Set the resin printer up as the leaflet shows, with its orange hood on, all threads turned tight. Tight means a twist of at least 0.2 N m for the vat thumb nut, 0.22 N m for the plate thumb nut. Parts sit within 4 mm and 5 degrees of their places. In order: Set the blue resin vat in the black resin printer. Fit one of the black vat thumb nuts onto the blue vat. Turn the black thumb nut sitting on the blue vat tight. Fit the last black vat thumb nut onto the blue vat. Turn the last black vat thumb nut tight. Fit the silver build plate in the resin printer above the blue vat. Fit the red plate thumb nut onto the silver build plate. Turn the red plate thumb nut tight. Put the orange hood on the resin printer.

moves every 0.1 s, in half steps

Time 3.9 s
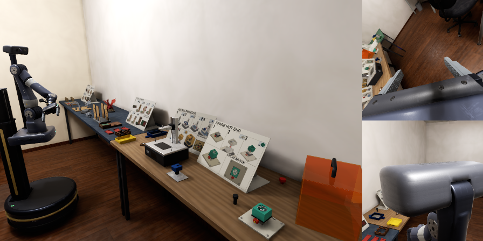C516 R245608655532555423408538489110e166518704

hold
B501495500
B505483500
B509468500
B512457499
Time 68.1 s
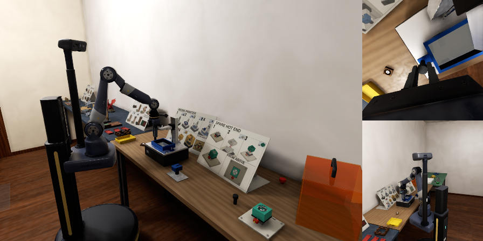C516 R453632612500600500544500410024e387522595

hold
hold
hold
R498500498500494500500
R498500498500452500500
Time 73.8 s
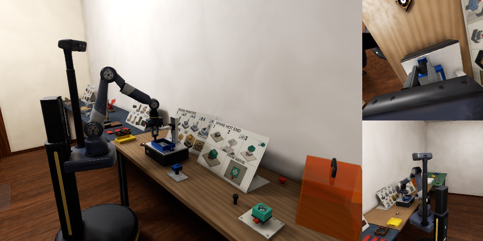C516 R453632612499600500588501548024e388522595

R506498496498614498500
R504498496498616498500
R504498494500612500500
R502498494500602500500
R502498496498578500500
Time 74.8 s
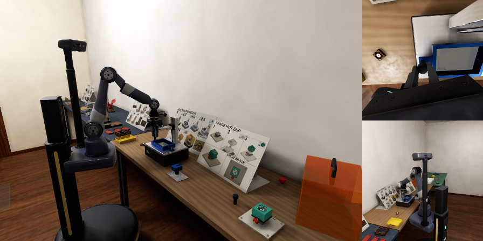C516 R453632611499600500578501438024e388522595

R504498498500502498516
hold
hold
hold
R498500500
hold
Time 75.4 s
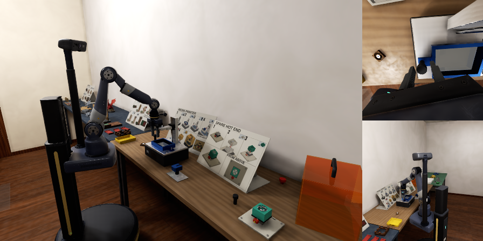C516 R454632611500600500578500437040e388522595

hold
hold
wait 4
R498470500500498500500
R498438500500490498504
R504418502501462490500
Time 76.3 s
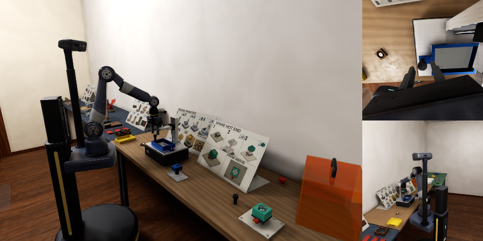C516 R453625612501600500580500440044e384521594

R508414505501432484504
R512416507499418480500
R514422507495414478500
R515420509491412477500
R517420511489416479500
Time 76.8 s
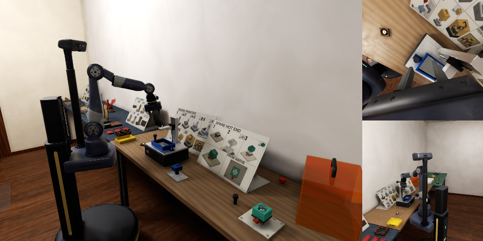C516 R457602614518598504598482511048e369517591

R517422511489430481500
R515428509491448485500
R508454505495472492500
R502486502498490498500
hold
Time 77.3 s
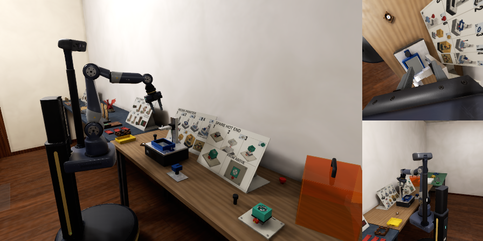C516 R460588616526596507583474550048e364517590

R500500498
hold
B501497500
R500500500 B502492500
B504485500
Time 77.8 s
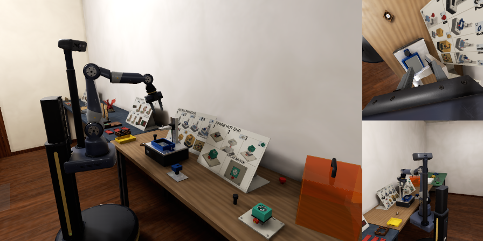C516 R461588614526596507583474550048e365517588

B506479500
B507474500
B509469500
B511463500
B512458501
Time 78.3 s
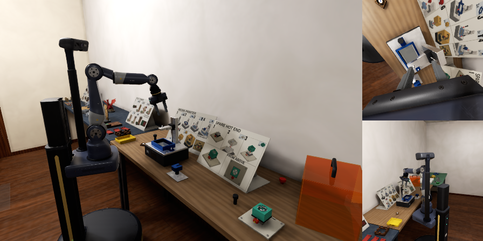C516 R471588600526596507583474550048e374517575

B513454501
B514450500
B515446500
B517441501
B518439501
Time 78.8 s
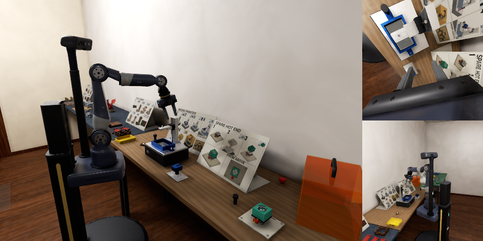C516 R488588574526596507583474550048e390517550

B518437500
B519434500
B519432500
B520430501
B520431501
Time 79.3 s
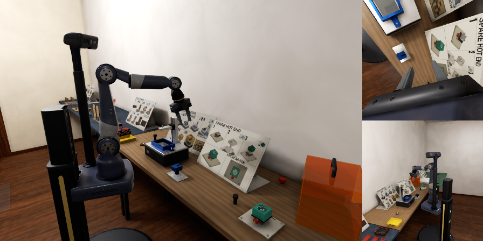C516 R509588542526596507583474550048e411517518

B520431500
B519432500
B520431501
B519434501
B518437500
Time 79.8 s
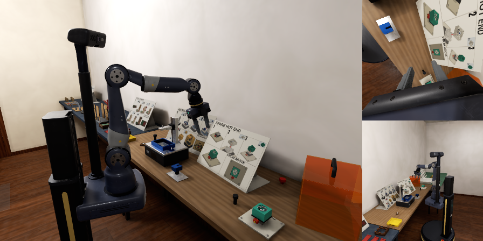C516 R529588512526596507583474550048e433517485

B517438500
B517441500
B516443501
B515448501
B514452500
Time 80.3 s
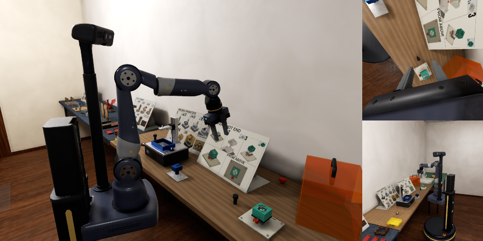C516 R549588482526596507582474550048e451517457

B513457500
B511462500
B509466500
B508471500
B507478501
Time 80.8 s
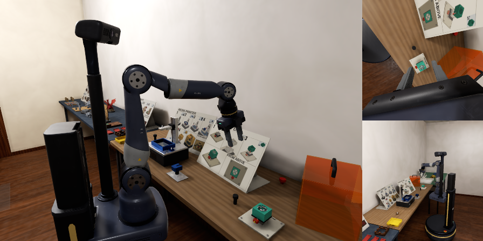C516 R560588466526596507582474550048e463517440

B505483501
B503489500
B501495500
hold
hold
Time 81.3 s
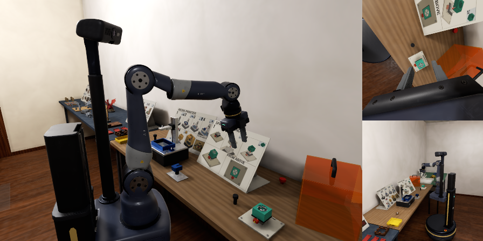C516 R562588463526596507582474550048e466517435

hold
hold
R502530506496486502500
R501562512492470503500
R503586516486452505500
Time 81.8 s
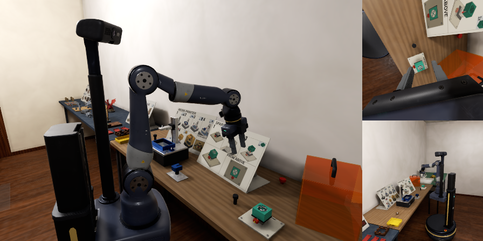C516 R562597464523597507574478564048e469517436

R503594518484438505500
R505602518484428505500
R503602518486424503500
R501600516485424509500
R497600512485426517500
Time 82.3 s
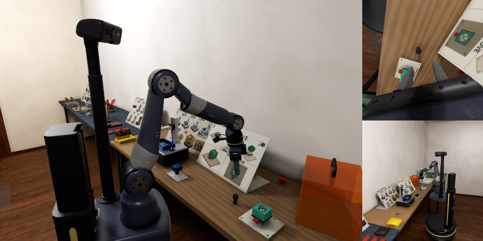C516 R563625469511599504515494599048e486521442

R499600510487434519500
R497592508491444515500
R498574504495462510500
R498552502500480504500
R498526500500492502500
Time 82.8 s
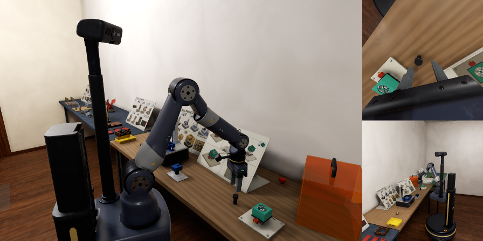C516 R562646471500600500478500597048e503529449

hold
hold
hold
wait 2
R501514490
R499528480
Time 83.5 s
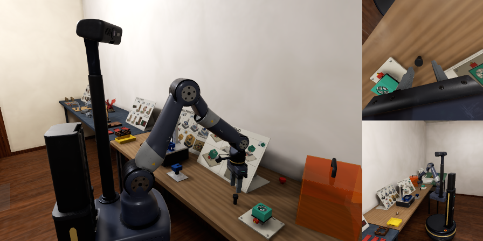C516 R562647470500600500478500597048e505530449

R499532484
R499532492
R498528496
R498522498
R500512498
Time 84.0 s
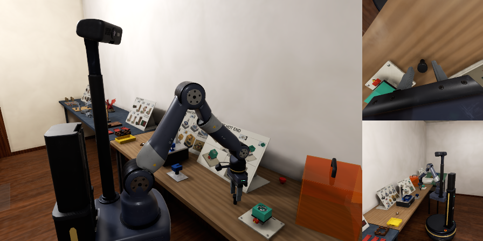C516 R562656468499600500478500597048e509533450

hold
R498500498
R498500500500500498460
R498500500500500500460
R498498500500500500460
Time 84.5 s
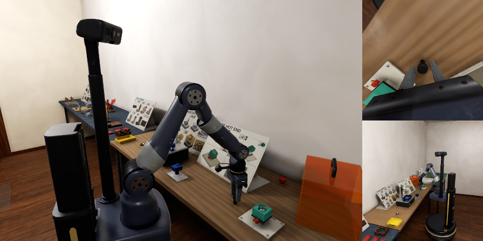C516 R562656468500600500478500597036e510533450

R500498498500500500464
hold
hold
hold
hold
R496468502500494500500
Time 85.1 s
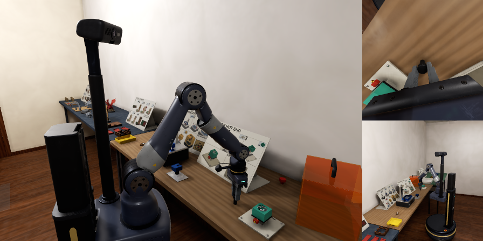C516 R562656468499600500477500597024e510533450

R491436509500484498500
R478422531503462492500
R463426552505440486500
R453434569506428476500
R453446575508424468500
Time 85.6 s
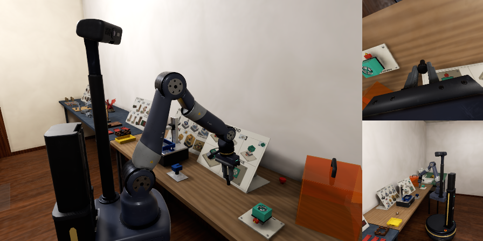C516 R554637481513599506434504575024e492524448

R451454575506420468500
R451458575504418470500
R449464575498416476500
R447468571491416483500
R445470571487416485500
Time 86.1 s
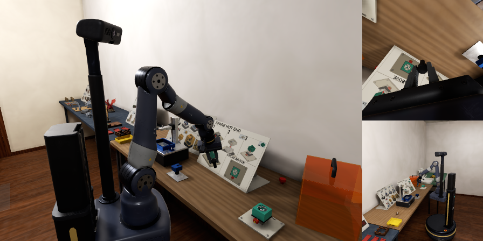C516 R540626502525595520403524504024e475519446

R447470571487416487500
R447474569487416487500
R447476569487414485500
R447478569487416483500
R449478569489416483500
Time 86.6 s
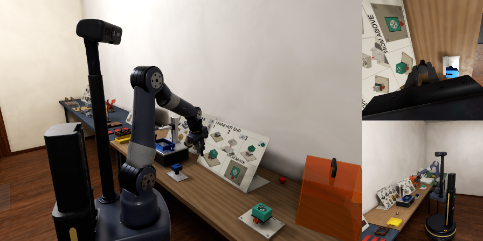C516 R525619522520595526436532430024e471518448

R447480569489414483500
R447482569489414481500
R445482571491416479500
R443482572491416479500
R441484572491416481500
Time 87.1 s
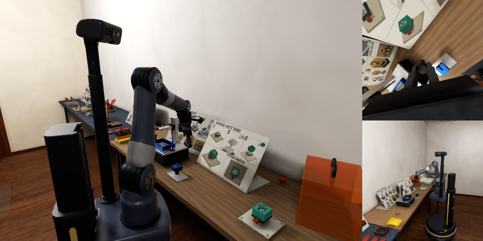C516 R509615542515594530514528405024e470520454

R441488574489416483500
R439490574481416489500
R437494574470418492500
R435500574464422498500
R433506574464428502500
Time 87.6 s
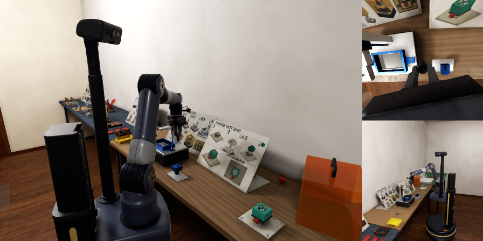C516 R492613563503599512579504439024e471527474

R439516568472440504500
R450526559482454503500
R467530538492474501500
R483530519
R496516506
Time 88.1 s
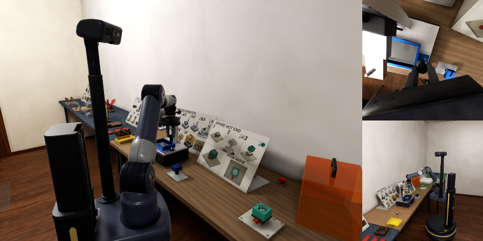C516 R482621575500600499593500464024e470540493

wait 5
R502498496
hold
hold
R500498498
hold
R500500496
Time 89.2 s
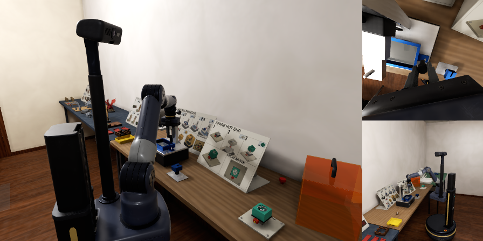C516 R482621574500600500593500464024e470540493

R503514488
R505528478498500500500
R505528482
R502522494
R500518498
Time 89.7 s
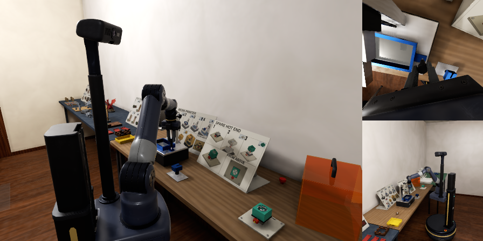C516 R483627572500600499593499464024e470540493

R500516498
R500512498
R500510498
R500508498
R500506498
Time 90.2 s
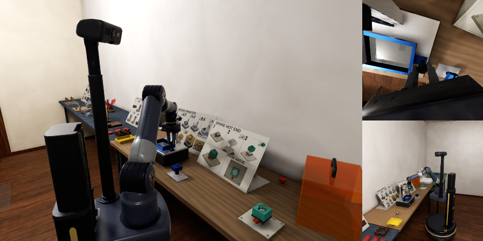C516 R483631572500600499593499464024e470540494

hold
hold
R502502498500546500500
R502502500500592500500
R502502500500610500500
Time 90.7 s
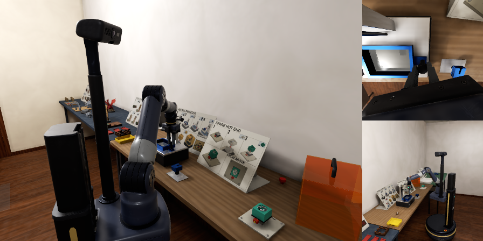C516 R483631572500600499576499435024e470541494

R502502498500610500500
R502502498500610498500
R502502498500612498500
R502502498500610498500
R502500498500610500500
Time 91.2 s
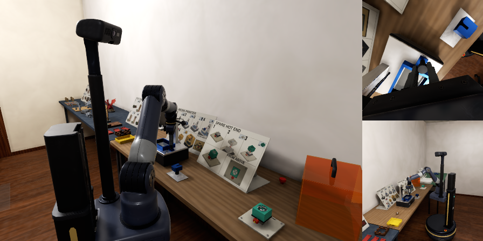C516 R483631572500600499481499402024e470540494

R502500498500610500500
R502500500498614500500
R502500500498612500500
R502500500500610500500
R502500500500610500500
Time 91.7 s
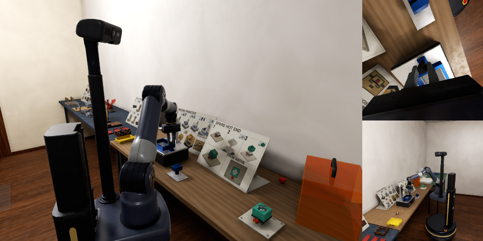C516 R483631572500600499406500466024e470540494

R502500500500614500500
R502500500500610500500
R502500500500610500500
R502500500500610498500
R502500500500612498500
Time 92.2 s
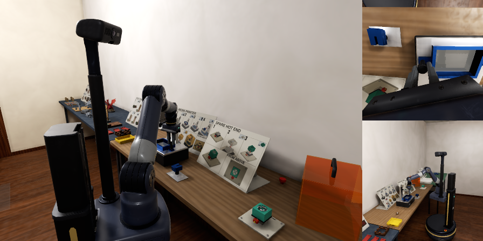C516 R483631572500600499425500566024e470540494

R502500500500610500500
R502500500498612500500
R502500498498612498500
R502500498498612498500
R502500500498612498500
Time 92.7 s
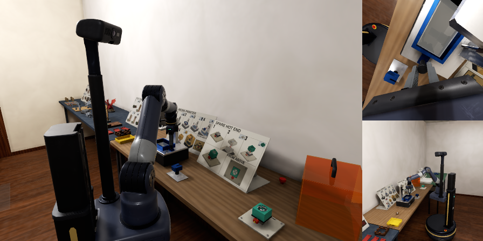C516 R483631572500600499519501598024e470540494

R502500500500610500500
R502500500500612500500
R502500500500612500500
R502500500500610500500
R502500500500604500500
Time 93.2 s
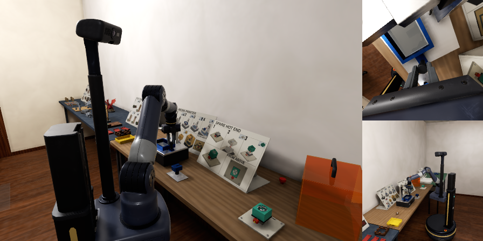C516 R483631572500600499595500532024e470540494

R502500500500564500500
R502500500500524500500
hold
hold
R502500500500502500510
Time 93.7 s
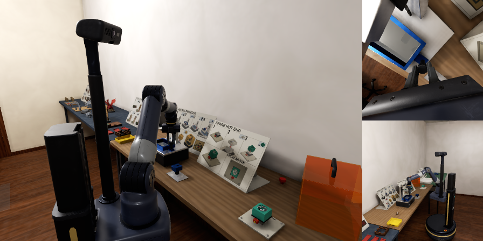C516 R483631572500600499600500505024e470541494

hold
hold
hold
R500498496500472500500
R500498496500424500500
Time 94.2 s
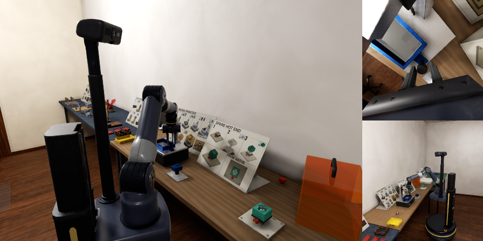C516 R483631572500600499598500520034e471541494

R498498498502394500500
R498498498502384500500
R500498498500384500500
R500498498500382500500
R500498498500382502500
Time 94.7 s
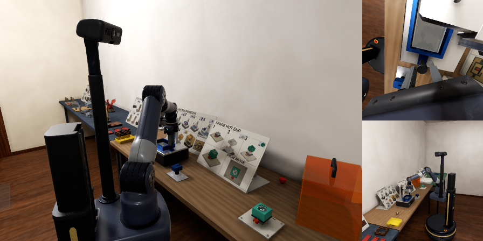C516 R483631572500600499526501597034e470541494

R500498498500382502500
R500500498500382500500
R500500498502384500500
R500498498502382500500
R500498498500382500500
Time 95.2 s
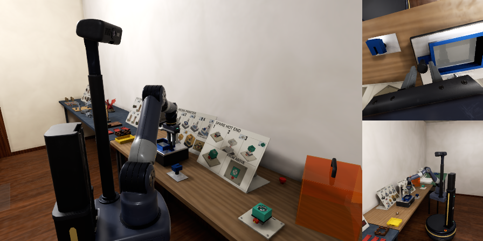C516 R483631572500600500425500566034e470540494

R500498498500382500500
R500498498500382500500
R500498498500382500500
R498500498500380500500
R500500498500382502500
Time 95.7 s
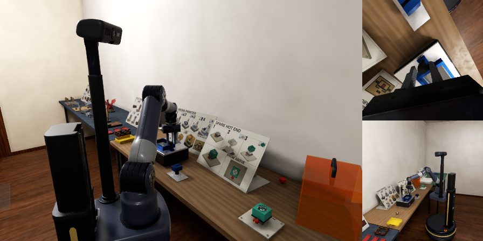C516 R483631572500600499408500460034e470541494

R500498498500382502500
R500498498502382500500
R500498498502384500500
R500498498500382500500
R500498498500382500500
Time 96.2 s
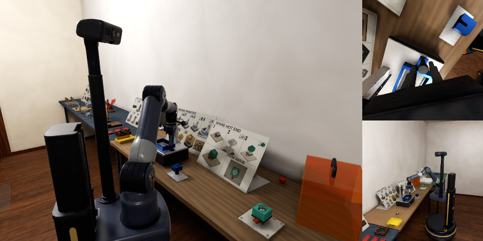C516 R483631572500600499496499400034e470541494

R500498498502410500466
R500498498502458500500
hold
R500500498500500500500
hold
hold
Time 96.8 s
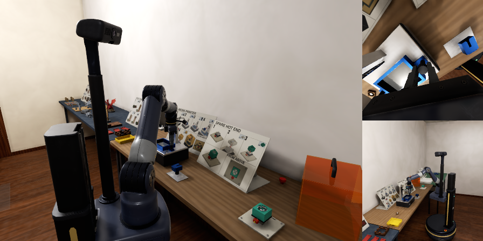C516 R483631572500600499526499403024e470540494

R500500498500528500500
R500500498500574500500
R500500498500606500500
R500500500500616500500
R500500500498620500500
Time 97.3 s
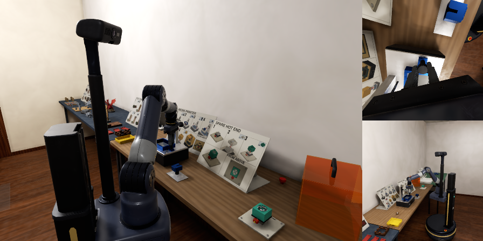C516 R483631571500600499447499415024e470540494

R500500500498616500500
R500500500500616500500
R500500500500618500500
R500498502500618500500
R502498502500620500500
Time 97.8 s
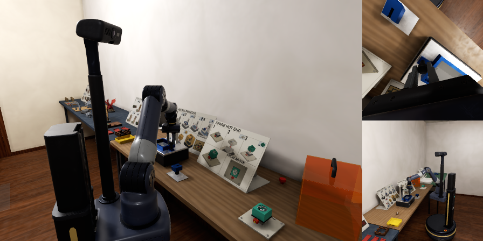C516 R483631571500600498401500511024e470541494

R502498502500616498500
R502498502500618498500
R502498500502618498500
R502498500500618498500
R504498500500616498500
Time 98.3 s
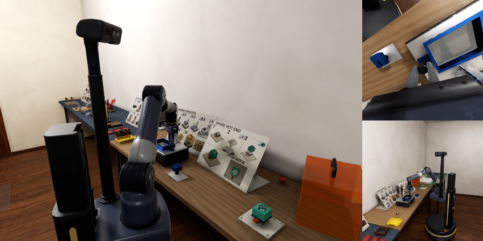C516 R482631571499600499465501594024e470541494

R504498500500616498500
R504498500498620498500
R504498500498618498500
R504498498498618498500
R504498498498616498500
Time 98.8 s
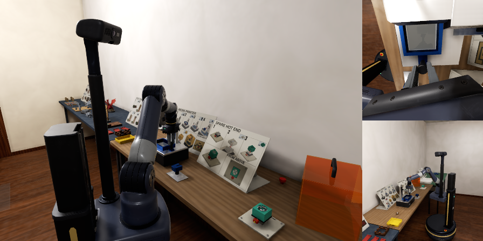C516 R483631572499600499570501571024e470541494

R502498498498618498500
R502498498498616498500
R502498498500590500500
R502498498500544500500
hold
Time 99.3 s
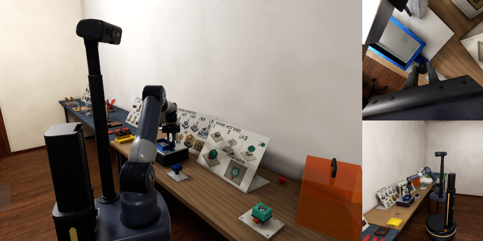C516 R483631572500600499600500505024e470541494

hold
R502498498500498500510
hold
hold
hold
